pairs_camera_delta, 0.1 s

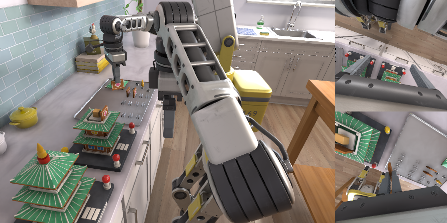R -205 -131 866, -3 83 56, -50 -50 71, 6. L 2 11 498, -4 83 55, -2 55 -84, 110. Base. Camera 1516, 4 -83 -55

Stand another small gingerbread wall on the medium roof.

R: position x=-16 y=+17 z=-62 rotation rx=-0.7 ry=+11.2 rz=+8.1 grip=+1 | L: position x=+0 y=+0 z=+0 rotation rx=+0.1 ry=+0.0 rz=+0.0 | base forward=+0 left=+0 turn_left=+0.0
